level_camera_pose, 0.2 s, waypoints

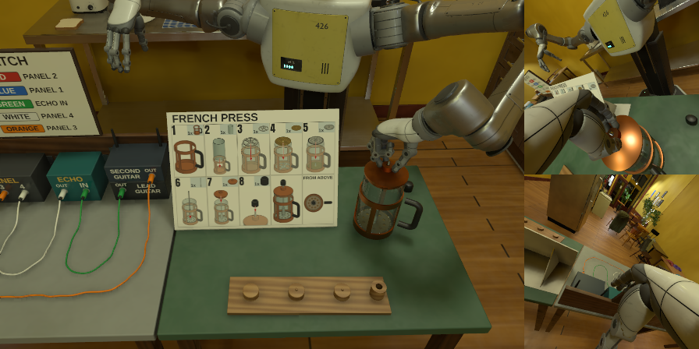R -345 478 1008, 0 100 0, -30 0 -95, 104, tips 9 -10 133, 25 112 135, 7 113 135, -11 113 131. L 277 594 694, 0 100 0, 69 0 -73, 16, tips 16 -34 134, 26 -64 135, 7 -68 135, -11 -46 60. Base. Camera 803, -1 67 74, 100 2 0
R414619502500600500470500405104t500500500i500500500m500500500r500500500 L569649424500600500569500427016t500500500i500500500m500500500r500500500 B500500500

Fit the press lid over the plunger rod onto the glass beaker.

L570652424500600500569500427001t500482494i498506498m499512495r500501500
